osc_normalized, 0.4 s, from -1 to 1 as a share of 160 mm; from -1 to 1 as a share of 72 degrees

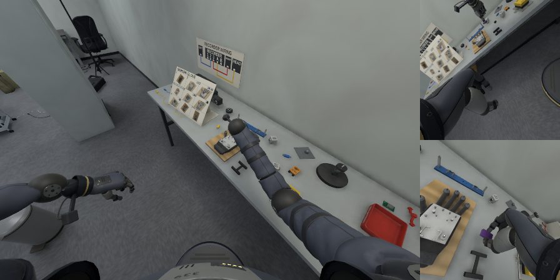R 605 -191 112, 0 0 -100, 50 -86 0, 5, tips 15 32 124, 16 61 125, 6 45 63, -10 43 56, -22 42 51. L 339 331 141, 1 0 -100, -65 76 -1, 15, tips 15 -26 124, 15 -68 125, 7 -44 74, -10 -40 66, -22 -39 60. Base. Head 0 48. Camera 129 1 689, 67 0 -74, 0 -100 0

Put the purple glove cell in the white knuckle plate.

[-0.004, -0.006, 0.000, 0.000, 0.000, 0.000, 1.00, 0.000, 0.000, 0.000, 0.000, 0.000, 0.000, 0.000, 0.000, 0.000, 0.000, 0.000, 0.000, 0.000, 0.000, 0.000, 0.003, -0.001, 0.002, 0.000, 0.000, 0.000, 0.68, 0.000, 0.000, 0.000, 0.000, 0.000, 0.000, 0.000, 0.000, 0.000, 0.000, 0.000, 0.000, 0.000, 0.000, 0.000, 0.000, 0.000, 0.094, 0.000, 0.000]
